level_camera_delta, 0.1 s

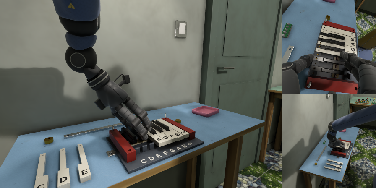R -20 199 446, 51 83 22, 57 -13 -81, 86, tips 0 -59 177, 15 44 178, -15 57 178. Base. Camera 1047, 0 20 98, 100 1 0

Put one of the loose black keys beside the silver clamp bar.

R500495500500500500484t500508500i500498500m500488500 B500500500
